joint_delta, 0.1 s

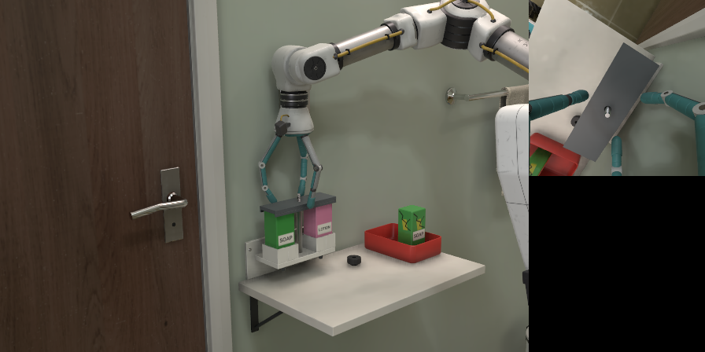R joints 126 0 -110 87 121 -74 74, 569 148 978, 3 0 -100, 100 7 3, 79, tips 0 -51 199, 38 22 199, -37 21 199. Torso joints 275. Camera -567 992 1351, 81 -55 -22, -57 -82 -3

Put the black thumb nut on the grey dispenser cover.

R529521516524520484466506t500501500i504502500m496502500
